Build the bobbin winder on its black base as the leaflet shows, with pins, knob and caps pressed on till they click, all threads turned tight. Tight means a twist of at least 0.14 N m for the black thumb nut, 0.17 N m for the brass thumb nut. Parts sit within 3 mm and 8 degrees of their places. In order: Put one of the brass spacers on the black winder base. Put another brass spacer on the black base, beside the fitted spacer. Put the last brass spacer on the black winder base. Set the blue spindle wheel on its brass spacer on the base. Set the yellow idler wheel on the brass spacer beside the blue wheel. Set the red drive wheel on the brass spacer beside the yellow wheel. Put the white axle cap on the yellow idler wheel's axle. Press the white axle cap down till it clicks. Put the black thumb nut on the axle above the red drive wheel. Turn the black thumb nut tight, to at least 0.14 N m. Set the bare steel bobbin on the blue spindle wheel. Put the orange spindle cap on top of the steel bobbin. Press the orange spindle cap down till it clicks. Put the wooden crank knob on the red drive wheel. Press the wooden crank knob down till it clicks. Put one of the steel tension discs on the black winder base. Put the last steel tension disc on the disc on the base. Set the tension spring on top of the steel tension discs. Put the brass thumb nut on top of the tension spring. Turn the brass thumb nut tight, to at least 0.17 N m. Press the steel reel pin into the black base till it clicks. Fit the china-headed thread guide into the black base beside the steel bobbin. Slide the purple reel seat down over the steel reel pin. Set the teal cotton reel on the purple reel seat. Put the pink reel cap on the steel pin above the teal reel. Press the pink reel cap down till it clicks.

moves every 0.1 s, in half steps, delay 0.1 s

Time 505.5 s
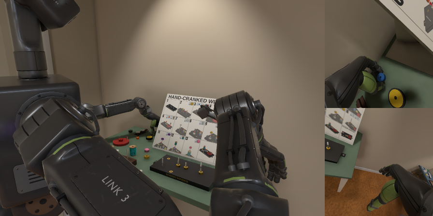C514 R553574359500600500584500554096t515488623i521606624m504606625r487607622l472604602e510545275 L492612540500600501410500455020t515472624i524437626m506437625r490460560l479460554e403569493

L499482499
L497464497
L490444485r500499498l500499498
L479436468
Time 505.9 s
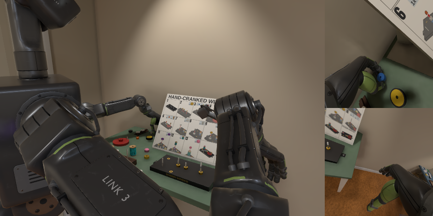C514 R553574359500600500584500554096t515488623i521606624m504606625r487607622l472604602e510545275 L491607539500600501410500455020t515472624i524436626m506437625r490459558l479459553e403567494

L459454442
L445480420
L440492412t502486496r499499499
L443492409
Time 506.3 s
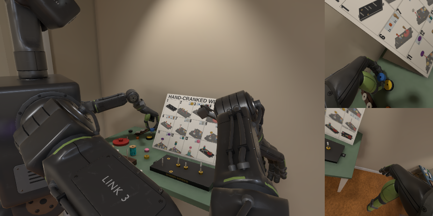C514 R553574359500600500584500554096t515488623i521606624m504606625r487607622l472604602e510545275 L482600526500600501411501455020t515472624i524436626m506437625r490458556l478459551e390565495

L456492405
L476492401
L510492403
L541492407
